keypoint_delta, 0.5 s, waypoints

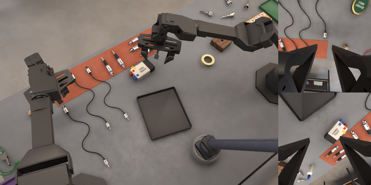R 102 796 552, -2 100 1, -99 -2 17, 66. L -243 782 374, -3 99 12, -82 5 -57, 32. Camera 936, 4 89 45, 100 -5 0

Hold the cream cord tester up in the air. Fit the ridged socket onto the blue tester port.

R485566552464501450508497539 L500599502478494514475498519
